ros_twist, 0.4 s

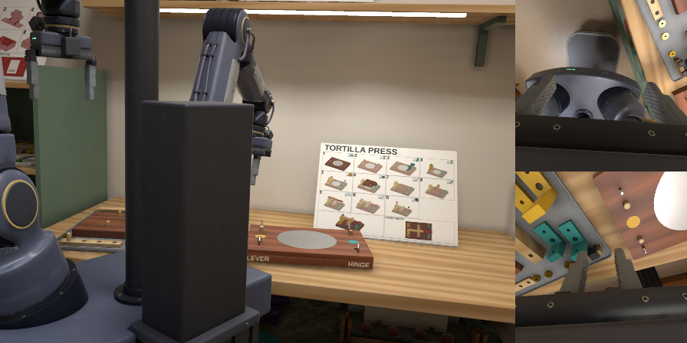R 202 -527 179, -6 24 -97, -97 -23 0, 32. L 304 -53 403, 0 0 -100, 0 -100 0, 110. Base. Camera -648 466 436, 62 -76 -17, -77 -64 4

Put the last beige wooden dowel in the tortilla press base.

right_twist: {linear: {x: 0.187, y: 0.145, z: 0.000}, angular: {x: 0.01, y: 0.00, z: -0.29}}
right_gripper: {position: 0.032}
left_twist: {linear: {x: 0.000, y: -0.001, z: 0.000}, angular: {x: 0.00, y: 0.00, z: 0.00}}
left_gripper: {position: 0.110}
cmd_vel: {linear: {x: 0.000, y: 0.000}, angular: {z: 0.000}}
